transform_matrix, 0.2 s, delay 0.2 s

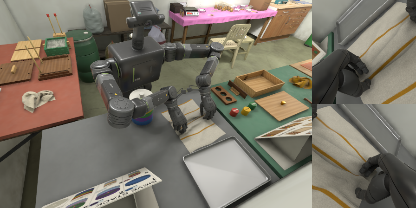R 430 41 15, 2 1 -100, 100 3 2, 35, tips 15 23 124, 24 73 126, 6 72 125, -10 40 66, -21 39 60. L 445 233 14, 3 0 -100, -98 21 -3, 16, tips 16 -34 123, 20 -62 125, 4 -69 125, -12 -61 122, -28 -62 109. Base. Camera 763 -391 736, -55 42 -72, 56 82 5
right matrix: -0.034 0.999 0.024 0.430 0.999 0.034 0.006 0.041 0.005 0.024 -1.000 0.015; gripper: 0.035; thumb: 0.015 0.023 0.124; index: 0.024 0.073 0.126; middle: 0.006 0.072 0.125; ring: -0.010 0.040 0.066; little: -0.021 0.039 0.060
left matrix: -0.207 -0.978 0.028 0.445 -0.978 0.207 0.002 0.233 -0.007 -0.027 -1.000 0.014; gripper: 0.016; thumb: 0.016 -0.034 0.123; index: 0.020 -0.062 0.125; middle: 0.004 -0.069 0.125; ring: -0.012 -0.061 0.122; little: -0.028 -0.062 0.109
base: 0.000 0.000 0.000

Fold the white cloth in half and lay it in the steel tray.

right matrix: -0.037 0.999 0.022 0.430 0.999 0.037 0.003 0.041 0.003 0.022 -1.000 0.012; gripper: 0.025; thumb: 0.015 0.026 0.124; index: 0.024 0.065 0.126; middle: 0.006 0.066 0.125
left matrix: -0.208 -0.976 -0.060 0.442 -0.978 0.207 0.018 0.234 -0.005 0.063 -0.998 0.014; gripper: 0.051; thumb: 0.014 -0.011 0.125; index: 0.021 -0.082 0.126; middle: 0.004 -0.082 0.125; ring: -0.012 -0.079 0.123; little: -0.028 -0.083 0.110
